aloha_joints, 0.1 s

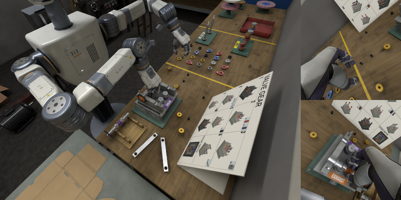R joints 94 8 -82 100 75 -97 87, 459 79 128, -28 -2 -96, 96 5 -28, 12, tips 15 34 124, 24 60 125, 6 60 125, -10 43 56, -22 42 51. L joints 92 92 -80 128 75 -70 39, 448 381 137, 0 0 -100, -100 -1 0, 33, tips 15 -23 125, 24 -71 126, 6 -70 125, -10 -40 66, -22 -39 60. Torso joints 622. Camera 765 -271 657, -40 44 -80, 80 60 -6
[1.599, 1.604, -1.389, 2.228, 1.304, -1.223, 0.678, 0.34, 0.015, -0.023, 0.125, 0.024, -0.071, 0.126, 0.006, -0.070, 0.125, -0.010, -0.040, 0.066, -0.022, -0.039, 0.060, 1.645, 0.145, -1.433, 1.751, 1.302, -1.697, 1.519, 0.12, 0.015, 0.034, 0.124, 0.024, 0.060, 0.125, 0.006, 0.060, 0.125, -0.010, 0.043, 0.056, -0.022, 0.042, 0.051, 0.622]

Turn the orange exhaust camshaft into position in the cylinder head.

[1.599, 1.605, -1.388, 2.228, 1.305, -1.223, 0.678, 0.34, 0.015, -0.023, 0.125, 0.024, -0.071, 0.126, 0.006, -0.070, 0.125, -0.010, -0.040, 0.065, -0.021, -0.039, 0.059, 1.644, 0.147, -1.435, 1.756, 1.299, -1.696, 1.526, 0.00, 0.016, 0.042, 0.122, 0.023, 0.056, 0.124, 0.006, 0.056, 0.124, -0.010, 0.043, 0.056, -0.021, 0.041, 0.051, 0.622]
